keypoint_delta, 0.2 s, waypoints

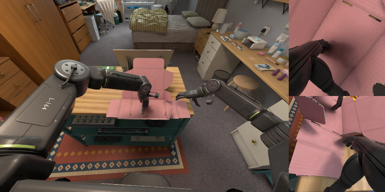R 279 549 410, 6 100 -2, -89 6 44, 81, tips 13 -31 89, 18 110 90, 4 111 91, -11 111 88, -26 104 71. L 0 558 360, -14 81 -57, -19 -59 -79, 81, tips 13 31 89, 17 -110 89, 3 -111 91, -11 -111 88, -26 -105 70. Base. Camera 1401, 0 76 65, 100 0 0

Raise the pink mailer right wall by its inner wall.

R510499481492503497495498503t501499500i500500500m500499500r500500500l500501499 L499511499499491496497497491t500500500i500499500m501494499r500500500l500500500 B500500500
